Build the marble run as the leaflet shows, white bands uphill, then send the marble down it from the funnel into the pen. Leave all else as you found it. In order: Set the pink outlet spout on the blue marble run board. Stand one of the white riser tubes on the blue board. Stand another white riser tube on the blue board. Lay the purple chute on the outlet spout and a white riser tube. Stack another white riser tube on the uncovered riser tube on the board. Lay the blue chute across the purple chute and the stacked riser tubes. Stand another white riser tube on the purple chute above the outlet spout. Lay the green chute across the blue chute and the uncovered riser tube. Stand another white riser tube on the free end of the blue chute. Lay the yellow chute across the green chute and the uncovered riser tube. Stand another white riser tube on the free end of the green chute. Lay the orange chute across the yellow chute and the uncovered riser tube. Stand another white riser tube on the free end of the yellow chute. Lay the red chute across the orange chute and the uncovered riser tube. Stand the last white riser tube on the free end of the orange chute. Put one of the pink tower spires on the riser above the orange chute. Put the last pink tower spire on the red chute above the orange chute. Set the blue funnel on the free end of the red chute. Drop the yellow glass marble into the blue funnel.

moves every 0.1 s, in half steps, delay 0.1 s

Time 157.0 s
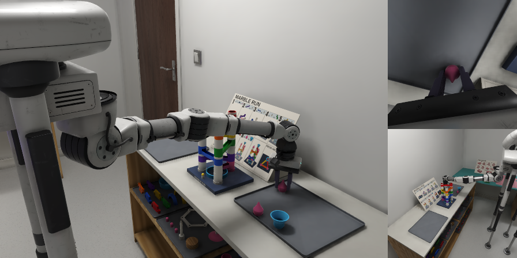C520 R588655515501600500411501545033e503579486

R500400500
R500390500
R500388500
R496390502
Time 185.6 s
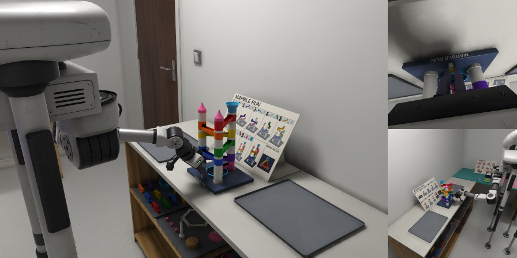C520 R513651537547582534442500581011e400588492

R496484498
R494474496
R490458493
R486442491498498500500e480472495
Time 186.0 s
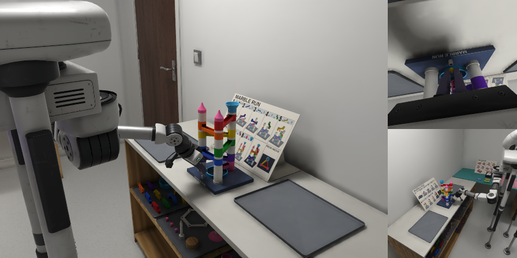C520 R512647536547582534442500581011e399586492

R488418491496494498500e484464497
R492400496494490498500e488452501
R494392498488488503500
R496392498483488509500
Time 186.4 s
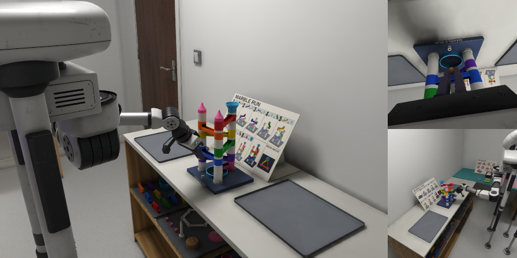C520 R510630535546582534438503578011e396578491

R498392500479488515500
R500392500479488517500
R504392502479486519500
R510394507479486519500
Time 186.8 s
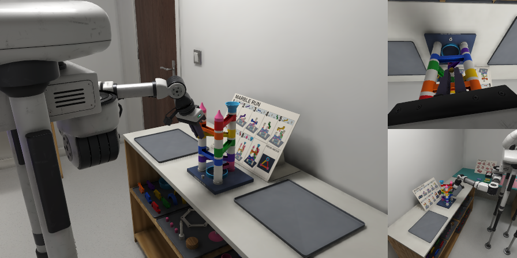C520 R509607534534591525430507572011e401560495

R519396511479486519500
R529402518481486519500
R545412527483486521500
R560424534483484521500
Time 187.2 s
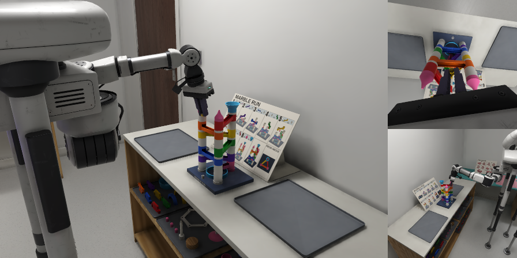C520 R514586537519597514423507563011e415545500

R574444542483484521500
R581462547485484521500
R585478551489486517500
R583490549493486512500
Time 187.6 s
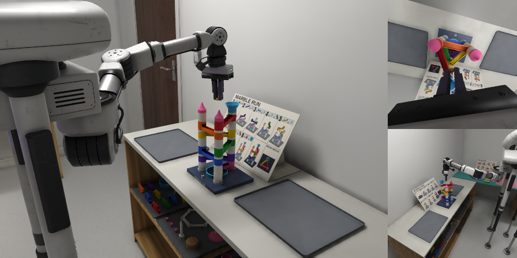C520 R529575545504600502416502554011e444536503

R564508540498490506500
R543520527
R517518517
hold
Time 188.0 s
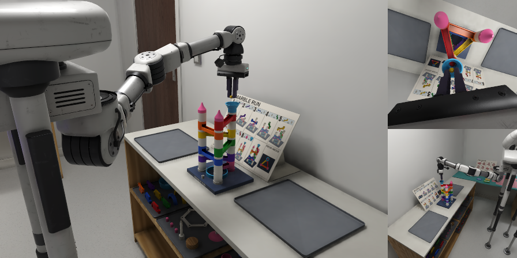C520 R541576552500600500413500549011e469538500

R500502502
hold
hold
hold
R500500502
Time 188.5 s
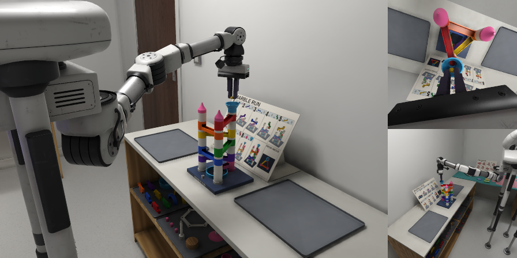C520 R542576552500600500413500549011e470539500

hold
hold
hold
R500512500
R500524498
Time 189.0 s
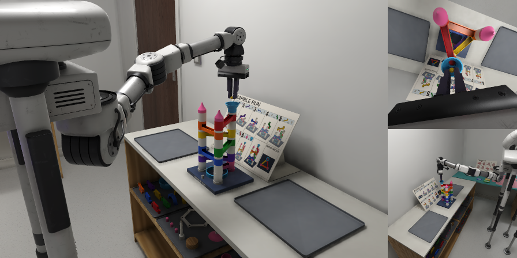C520 R542577552500600500413500549011e470539500

R500530500
R500528500
R498518500
hold
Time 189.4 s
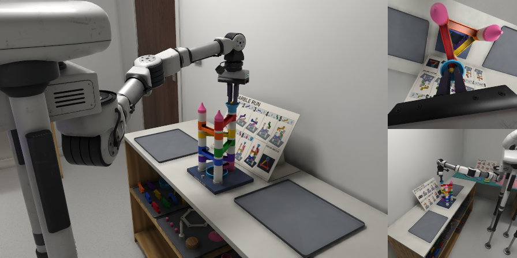C520 R542582552500600500413500549011e469541501

R500500500
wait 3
R500500500500500500506
hold
hold
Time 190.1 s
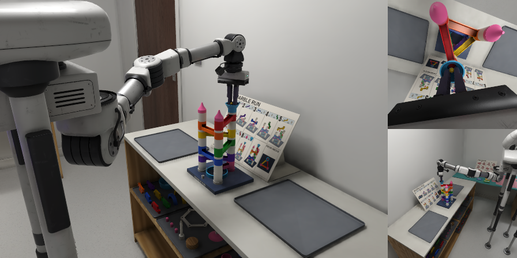C520 R542583552500600500413500549011e468542502

hold
hold
hold
R500488500
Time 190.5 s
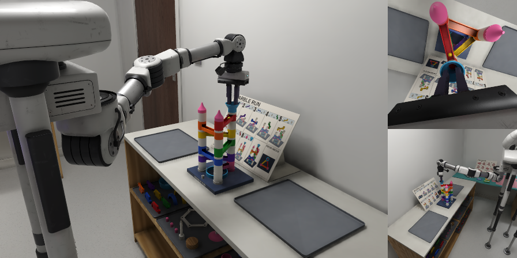C520 R542583552500600500413500549017e468542502

R500466500
R498440498500500500540
R496422496500500500540
R489422485500500500540
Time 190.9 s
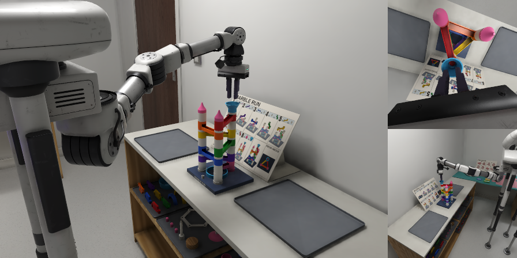C520 R541574552500600500413500549017e470539500

R476434469500500500540
R459454452500500500540
R448472435500500500540
R440488424498500500540
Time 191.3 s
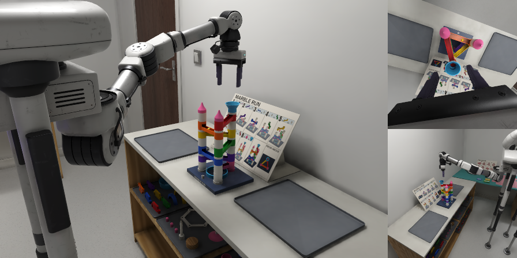C520 R535562545501600501413500549074e464531499

R440496422498500500529
R446500431
R457502445
R474502464
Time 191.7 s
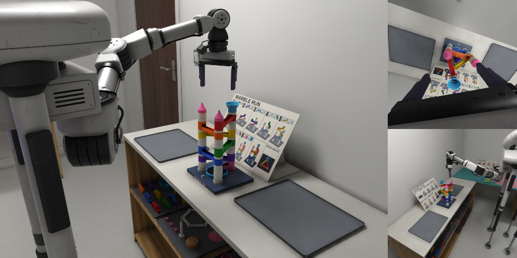C520 R524561530500600501413500549110e444528500

R489502483
hold
hold
hold
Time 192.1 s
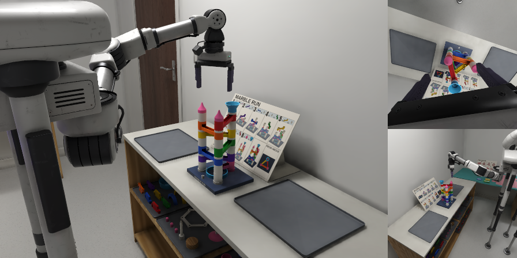C520 R522561527500600501413500549110e439528499

hold
hold
hold
hold
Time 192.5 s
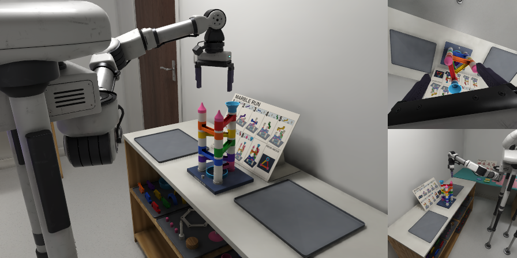C520 R522561527500600500413500549110e439528499

hold
hold
hold
hold
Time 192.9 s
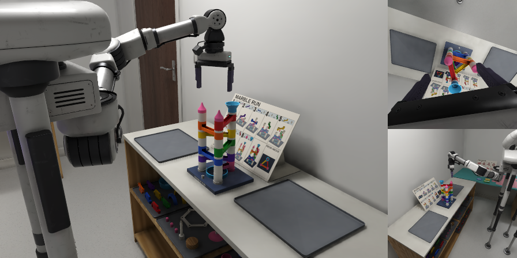C520 R522561527500600500413500549110e439528499

hold
hold
hold
hold
